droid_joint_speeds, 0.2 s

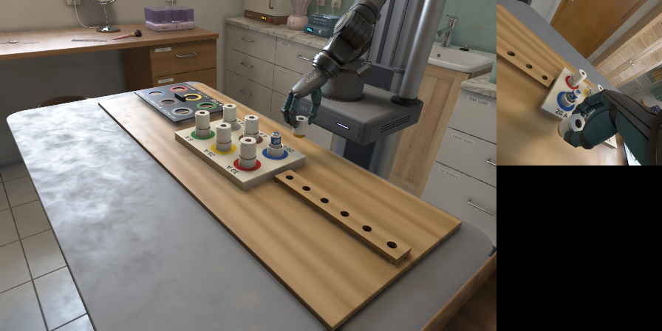R joints -112 19 -82 128 -20 27 68, 412 162 92, 0 0 -100, 96 -28 0, 26, tips 13 19 104, 20 57 106, 5 59 105. Torso joints 499. Base. Camera 967 650 408, -55 -66 -52, -79 62 4

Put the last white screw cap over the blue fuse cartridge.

[1.49, -0.59, 1.20, -0.28, 0.63, -0.30, -2.19, 0.85, 0.000, 0.000, 0.000, 0.000, 0.000, 0.000, 0.000, 0.000, 0.000, 0.000, 0.000, 0.000, 0.00]
